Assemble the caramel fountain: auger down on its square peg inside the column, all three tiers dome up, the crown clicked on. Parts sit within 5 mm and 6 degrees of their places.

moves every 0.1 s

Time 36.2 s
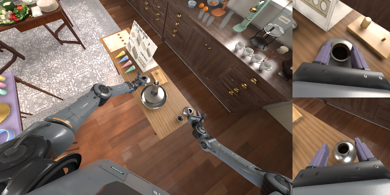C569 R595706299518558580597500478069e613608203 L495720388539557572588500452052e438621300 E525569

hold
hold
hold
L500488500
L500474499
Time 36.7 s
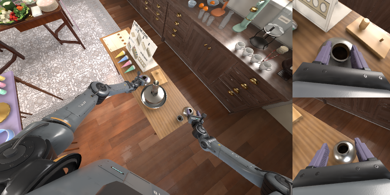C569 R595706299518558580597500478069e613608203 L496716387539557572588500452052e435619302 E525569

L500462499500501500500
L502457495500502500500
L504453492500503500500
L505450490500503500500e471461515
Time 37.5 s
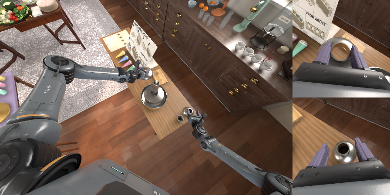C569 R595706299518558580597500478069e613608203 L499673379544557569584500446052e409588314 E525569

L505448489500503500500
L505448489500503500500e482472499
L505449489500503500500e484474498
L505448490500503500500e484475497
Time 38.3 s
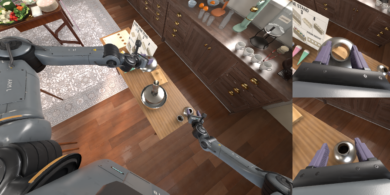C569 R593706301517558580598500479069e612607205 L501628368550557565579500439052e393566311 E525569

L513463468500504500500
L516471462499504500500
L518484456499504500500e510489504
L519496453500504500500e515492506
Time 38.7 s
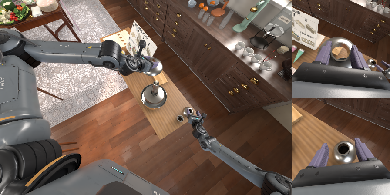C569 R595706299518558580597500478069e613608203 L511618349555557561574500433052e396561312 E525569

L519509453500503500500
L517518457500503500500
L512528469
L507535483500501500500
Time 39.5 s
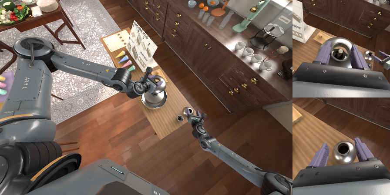C569 R595706299518558580597500478069e613608203 L517638332557557559572500430052e406570316 E525569

hold
L500500500
L500501500
L500505501
L501510501
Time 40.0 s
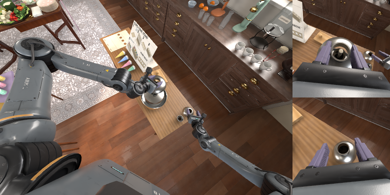C569 R595706299518558580597500478069e613608203 L517639332557558559572500430052e406571316 E525569

L501518500
L500524500
L499524500
L500519500
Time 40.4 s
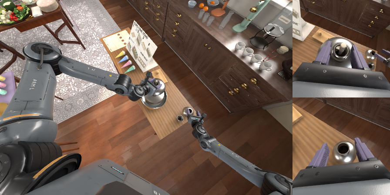C569 R595706299518558580597500478069e613608203 L517648332557558559572500430052e407576316 E525569

L500511500
hold
L500500500
hold
L500500500
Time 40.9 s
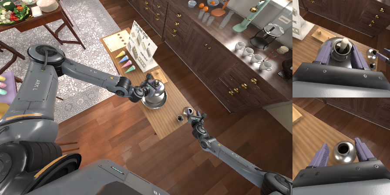C569 R595706299518558580597500478069e613608203 L517651332557558559572500430052e408577316 E525569

L500502500
L500504500
L500504500
L500503500
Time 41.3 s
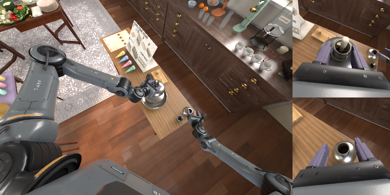C569 R595706299518558580597500478069e613608203 L517653332557558559572500430052e408578316 E525569

L500503500
L500504500
L500504500
L500504500
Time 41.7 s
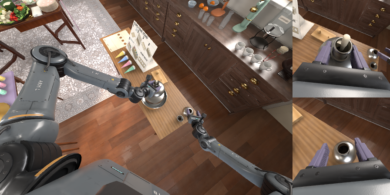C569 R595706299518558580597500478069e613608203 L517654332557558559572500430052e409578316 E525569

L500505500
L500505500
L500505500
L500505500
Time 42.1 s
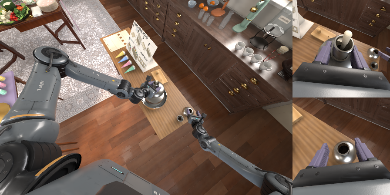C569 R595706299518558580597500478069e613608203 L517657332557558559572500430052e409580316 E525569

L500505500
L500505500
L500505500
L500505500
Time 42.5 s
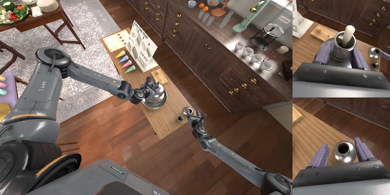C569 R595706299518558580597500478069e613608203 L517659332557558559572500430052e410581316 E525569

L500505500
L500505500e503499501
L500505500
L500505500
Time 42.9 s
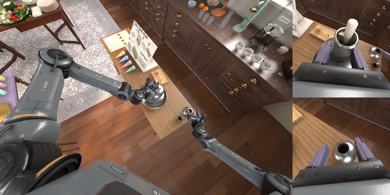C569 R595706299518558580597500478069e613608203 L517662332557557559572500430052e411581316 E525569

L500505500
L500505500
L500505500
L500505500
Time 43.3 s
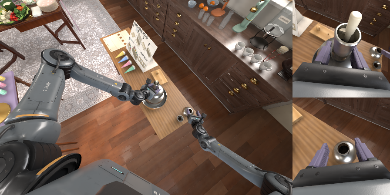C569 R595706299518558580597500478069e613608203 L517664332557558559572500430052e412582316 E525569

L500505500
L500505500
L500505500
L500504500
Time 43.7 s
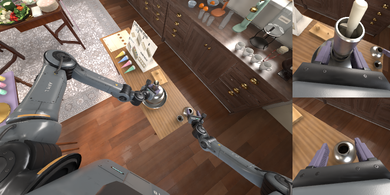C569 R595706299518558580597500478069e613608203 L517666332557558559572500430052e413584316 E525569

L500502500
hold
hold
L500502500500500500519
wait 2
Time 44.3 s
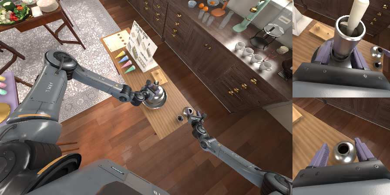C569 R595706299518558580597500478069e613608203 L517667332557557559572500430055e413584316 E525569

hold
L500500500
hold
R500504502 L496495496e492501498
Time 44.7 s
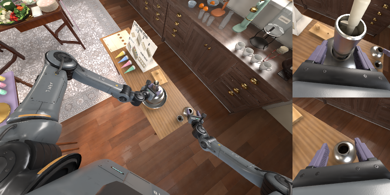C569 R595707299518558580597500478069e613608203 L517667332557557559572500430071e413584316 E525569

R501512505 L489488488e480502495
R501519507 L479483483e472498493
R501523508 L471481483e464497489
R501522508 L464485490500500500523e455498483
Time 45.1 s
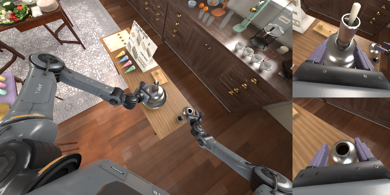C569 R596715302518558580597500478069e609613207 L507659325557558559572500430071e401584313 E525569

R501518507 L455493502e447499475
R501512504 L451498510e446496470
R501505502 L450500513
L456501511
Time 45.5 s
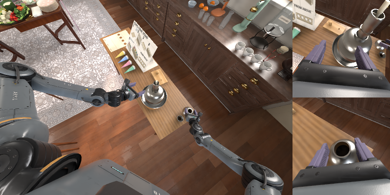C569 R596719304518558580597500478069e605617209 L485658329557558559572500430086e378581300 E525569

L466500509
R500500499 L478500506
hold
hold
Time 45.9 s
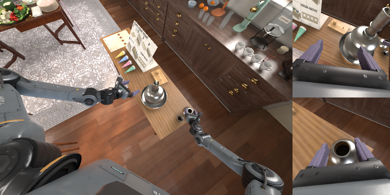C569 R596719304518558580597500478069e605617209 L477658331557558559572500430094e370579293 E525569

hold
R500500500500500500460
R500500500500500500460 L499500500
R500500500500500500460
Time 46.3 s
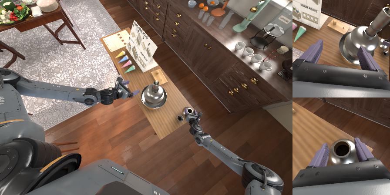C569 R596719304518558580597500478061e605617209 L477658331557558559572500430094e370579293 E525569

hold
R500500500500500500460
R500500500500500500490
R500500500500500500490
R500500500500500500490
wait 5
R499488501
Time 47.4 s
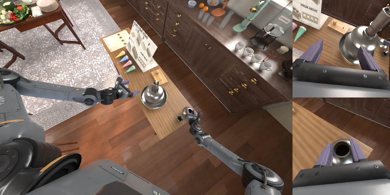C569 R596719304518558580597500478046e605617209 L477658331557558559572500430094e370579293 E525569

R498475501
R493465504500499500500 L501500500
R485462506500498500500
R478459509500497500500
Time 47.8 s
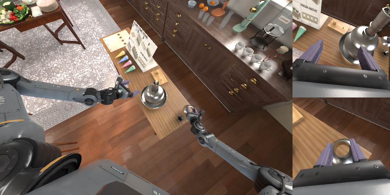C569 R594708305518558580598500478046e611609207 L477658331557558559572500430094e370579293 E525569

R474458510500496500500e511479501
R473457510500495500500e510479503
R473458510500495500500e508481502
R472458510500495500500e507481503
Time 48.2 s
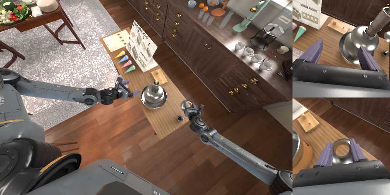C569 R581686309512558581599500485046e616600207 L477658331557558559572500430094e370579293 E525569

R472458510500496500500
R472457510500496500500
R472457510500495500500
R473457510500496501500
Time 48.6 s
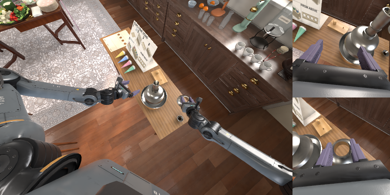C569 R568667314507558581600499492046e618593209 L477658331557558559572500430094e370579293 E525569

R473457510500496501500
R472458510500495500500
R472458510500495500500e497482518
R472457510500496500500
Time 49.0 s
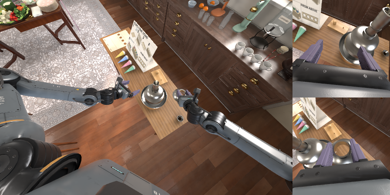C569 R557650317501558582600500499046e617586215 L477658331557558559572500430094e370579293 E525569

R473457510500496500500
R473458510500496500500
R472458510500496500500
R470459510499496500500
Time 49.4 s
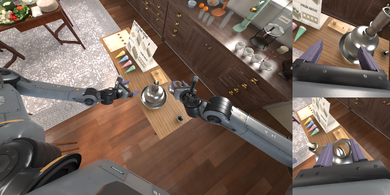C569 R543629322495557582600500506046e613579225 L477658331557558559572500430094e370579293 E525569

R468462511499495500500
R462473514500495500500e478483532
R457488515500494500500
R457507514500494500500
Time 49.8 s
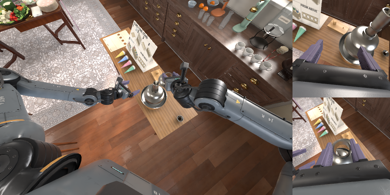C569 R527617328489558581599500514046e604572239 L477658331557557559572500430094e370579293 E525569

R463524512500496500500
R475535508501497500500
R488538504
R497534501
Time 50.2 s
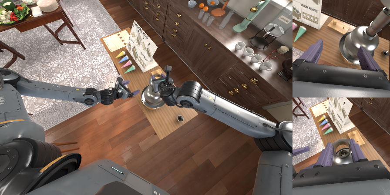C569 R515630332485558580598500518046e597580245 L477658331557558559572500430094e370579293 E525569

R500527500500500500500
R501515499
hold
hold
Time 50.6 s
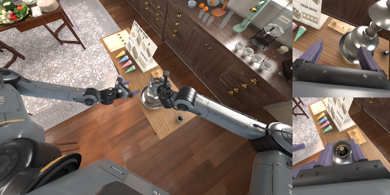C569 R515638332485558580598500518046e596584245 L477658331557558559572500430094e370579293 E525569

hold
R500501500
R500503501
R500504501
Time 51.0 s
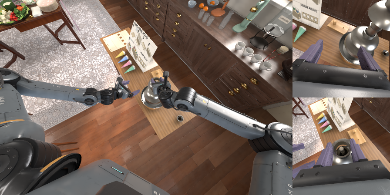C569 R515638333485558580598500518046e596584245 L477658331557558559572500430094e370579293 E525569

R500505500
R500505500
R500505500
R500505500
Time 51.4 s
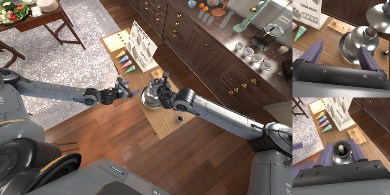C569 R515641333485558580598500518046e596585244 L477658331557558559572500430094e370579293 E525569

R500505500
R500505500
R500505500
R500505500
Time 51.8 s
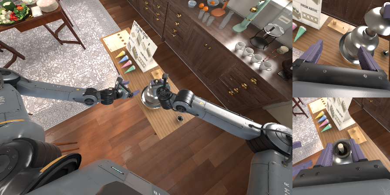C569 R515643333485558580598500518046e596586244 L477658331557558559572500430094e370579293 E525569

R500505500
R500505500
R500505500
R500505500
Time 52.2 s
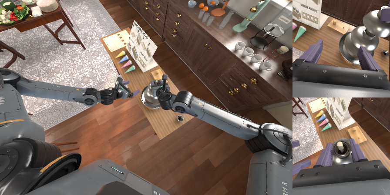C569 R515646333485558580598500518046e596587244 L477658331557558559572500430094e370579293 E525569

R500505500
R500505500
R500505500
R500505500
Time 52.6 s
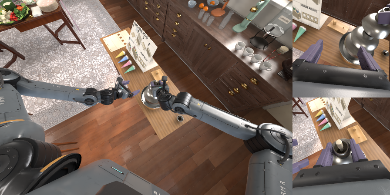C569 R515648333485558580598500518046e595588244 L477658331557558559572500430094e370579293 E525569

R500505500
R500505500
R500505500
R500505500
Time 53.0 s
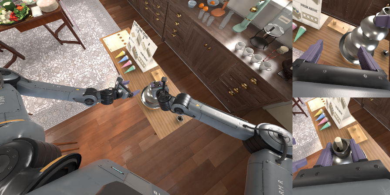C569 R515650333485558580598500518046e595588244 L477658331557558559572500430094e370579293 E525569

R500505500
R500505500
R500505500e499498502
R500504500
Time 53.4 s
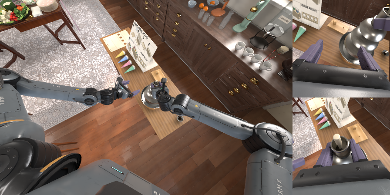C569 R515653333485558580598500518046e595588245 L477658331557558559572500430094e370579293 E525569

R500502500
hold
hold
R500500500
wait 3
R500500500500500500519
hold
hold
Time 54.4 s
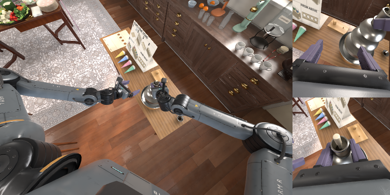C569 R515652333485558580598500518047e595588245 L477658331557558559572500430094e370579293 E525569

hold
hold
hold
R500497496
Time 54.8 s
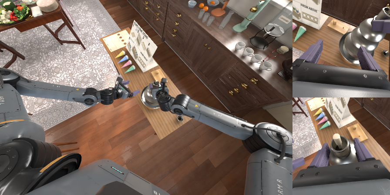C569 R515652333485558580598500518065e595588245 L477658331557558559572500430094e370579293 E525569

R502491486
R507488477
R513490469499501500500
R519500467499502500500
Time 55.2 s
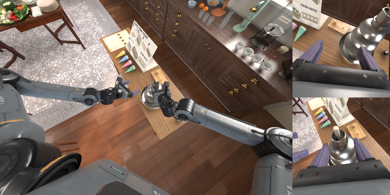C569 R518648323485558580598500518065e601586240 L477658331557558559572500430094e370579293 E525569

R525519473499504500500
R530533478499505500500
R532538479499505500500
R532537479499505500515
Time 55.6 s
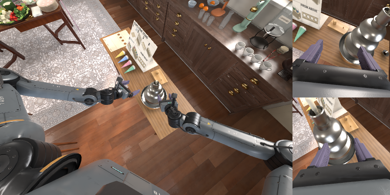C569 R530660312491559580599500511065e608589230 L477658331557558559572500430094e370579293 E525569

R532538479499505500500
R532538480499505500500
R532537480498505500500e507516479
R532537479498504500500e507522472
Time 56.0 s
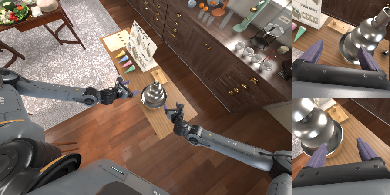C569 R545677303497561579600501503080e612594221 L477658331557558559572500430094e370579293 E525569

R532538478499504500500e505524469
R532538479499505500500e502523472
R531537480499505500500e501521473
R532537480499505499500
